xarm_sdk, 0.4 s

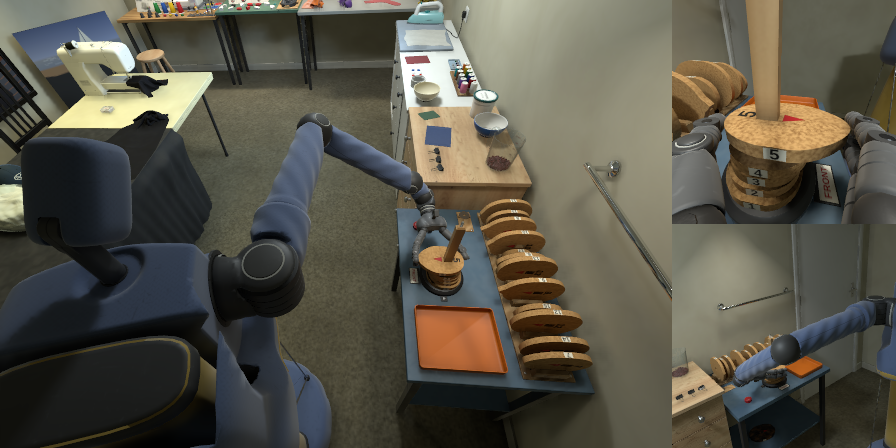R 260 -780 106, -98 13 -17, 14 99 -2, 152, tips 0 -89 177, 15 91 177, -15 86 179. Base. Camera -281 -339 1060, 63 -9 -77, -20 -98 -5
arm.set_servo_cartesian([259.9, -780.3, 106.0, -172.8, -79.9, 165.2])
arm.set_gripper_position(850)
arm.move_thumb(0.0, -88.7, 177.5)
arm.move_index(15.2, 90.6, 177.2)
arm.move_middle(-15.2, 86.3, 178.6)
base.move(0.0, 0.0, 0.0)

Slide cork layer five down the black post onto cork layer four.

arm.set_servo_cartesian([268.5, -781.4, 109.2, -173.2, -79.9, 165.4])
arm.set_gripper_position(847)
arm.move_thumb(0.0, -100.6, 171.7)
arm.move_index(15.2, 99.5, 173.2)
arm.move_middle(-15.2, 99.2, 172.7)
